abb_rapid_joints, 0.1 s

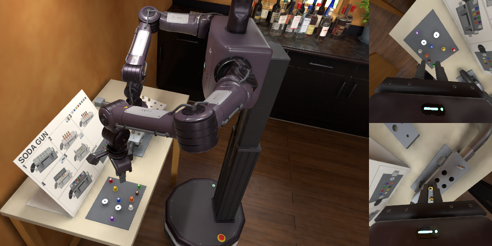R joints 92 11 -115 94 -65 1 54, 425 -7 956, 0 0 -100, -87 -49 0, 11. L joints 111 60 -128 107 -68 4 -17, 446 321 1017, 0 0 -100, 49 -87 0, 25. Torso joints 857. Base. Camera 314 929 1812, -9 -75 -66, -100 5 9
T_ROB_R: MoveAbsJ [92.4,10.5,-115.3,94.1,-65.0,0.5,53.8], vmax, fine, tool0;
T_ROB_R: g_MoveTo 10.7;
T_ROB_L: MoveAbsJ [111.2,60.5,-128.1,106.8,-68.4,4.1,-17.0], vmax, fine, tool0;
T_ROB_L: g_MoveTo 25.1;
Set_torso [857.1];
Set_base [0.0,0.0,0.0];

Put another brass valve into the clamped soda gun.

T_ROB_R: MoveAbsJ [92.3,10.5,-115.4,94.0,-64.9,0.4,53.8], vmax, fine, tool0;
T_ROB_R: g_MoveTo 25.7;
